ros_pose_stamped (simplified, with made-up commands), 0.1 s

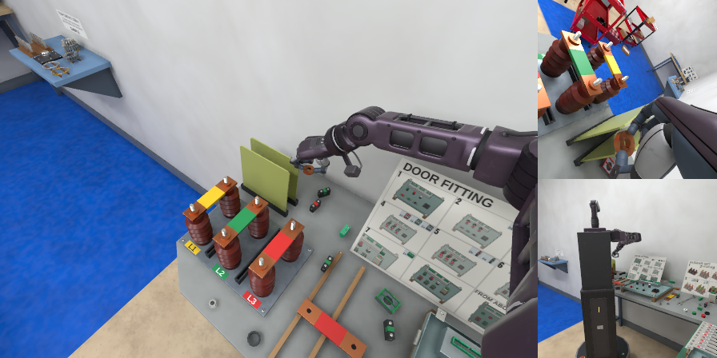R 558 -179 234, 18 -9 -98, 43 90 0, 13, tips 14 21 91, 14 55 92, 5 38 53, -8 35 47, -18 35 43. Base. Head -9 49. Camera 129 -15 715, 65 -10 -75, -15 -99 0
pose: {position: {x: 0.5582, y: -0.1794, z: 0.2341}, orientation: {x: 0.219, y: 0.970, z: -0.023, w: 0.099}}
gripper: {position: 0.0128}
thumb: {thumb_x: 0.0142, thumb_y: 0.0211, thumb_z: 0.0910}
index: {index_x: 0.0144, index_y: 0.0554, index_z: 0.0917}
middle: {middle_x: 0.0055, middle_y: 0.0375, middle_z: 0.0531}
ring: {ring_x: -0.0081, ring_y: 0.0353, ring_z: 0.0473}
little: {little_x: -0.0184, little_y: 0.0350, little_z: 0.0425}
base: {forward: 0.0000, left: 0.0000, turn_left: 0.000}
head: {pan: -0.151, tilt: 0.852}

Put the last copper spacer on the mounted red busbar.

pose: {position: {x: 0.5413, y: -0.1716, z: 0.2328}, orientation: {x: 0.209, y: 0.973, z: -0.021, w: 0.099}}
gripper: {position: 0.0000}
thumb: {thumb_x: 0.0139, thumb_y: 0.0266, thumb_z: 0.0886}
index: {index_x: 0.0155, index_y: 0.0483, index_z: 0.0892}
middle: {middle_x: 0.0055, middle_y: 0.0376, middle_z: 0.0530}
ring: {ring_x: -0.0081, ring_y: 0.0350, ring_z: 0.0476}
little: {little_x: -0.0181, little_y: 0.0350, little_z: 0.0425}
base: {forward: -0.0001, left: 0.0000, turn_left: 0.000}
